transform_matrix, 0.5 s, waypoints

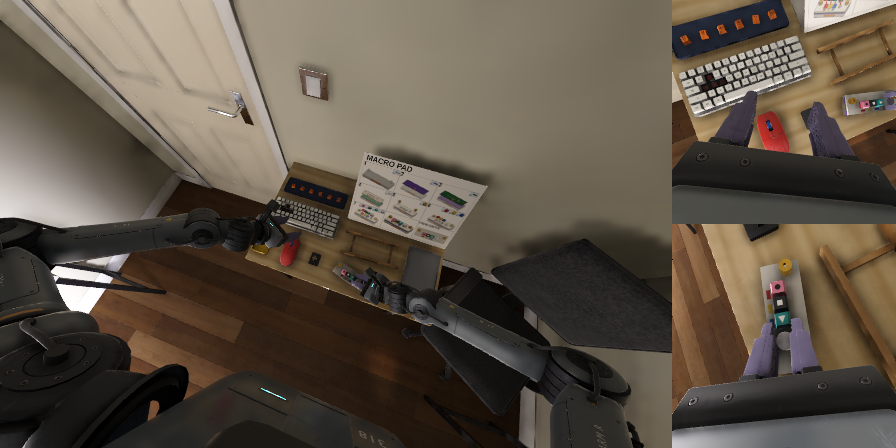R 341 -20 48, 15 61 -77, 97 -23 0, 19. L 405 250 201, 51 -29 -81, -50 -87 0, 60. Base. Camera 213 19 902, 34 12 -93, 34 -94 0
right matrix: 0.182 0.972 0.148 0.341 0.753 -0.235 0.614 -0.020 0.632 -0.001 -0.775 0.048; gripper: 0.019
left matrix: 0.701 -0.497 0.512 0.405 -0.403 -0.868 -0.292 0.250 0.589 -0.002 -0.808 0.201; gripper: 0.060
base: 0.000 0.000 0.000

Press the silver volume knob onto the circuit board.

right matrix: 0.182 0.972 0.148 0.341 0.755 -0.235 0.612 -0.020 0.629 0.001 -0.777 0.048; gripper: 0.034
